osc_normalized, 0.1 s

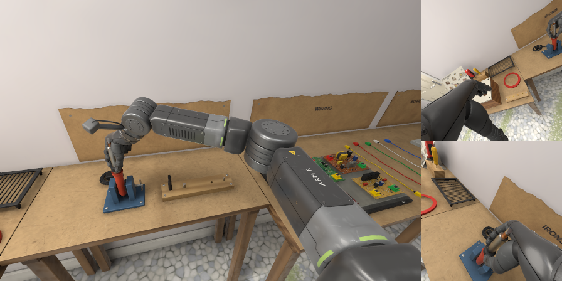R 645 -39 165, -6 25 -97, 98 21 0, 22, tips 14 27 124, 24 62 126, 7 66 126, -10 43 56, -22 41 51. L 356 431 392, 0 0 -100, -100 0 0, 96, tips 15 12 123, 21 -106 124, 4 -106 125, -13 -107 122, -28 -104 102. Base. Head -31 28. Camera 122 -44 558, 71 -45 -54, -51 -86 5

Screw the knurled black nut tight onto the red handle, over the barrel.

[0.002, -0.005, 0.001, 0.007, 0.009, -0.276, 0.86, 0.000, 0.000, 0.000, 0.000, 0.000, 0.000, 0.000, 0.000, 0.000, 0.000, 0.000, 0.000, 0.000, 0.000, 0.000, 0.000, 0.000, 0.000, 0.000, 0.000, 0.000, -1.00, 0.000, 0.000, 0.000, 0.000, 0.000, 0.000, 0.000, 0.000, 0.000, 0.000, 0.000, 0.000, 0.000, 0.000, 0.000, 0.000, 0.000, 0.000, 0.000, 0.000]
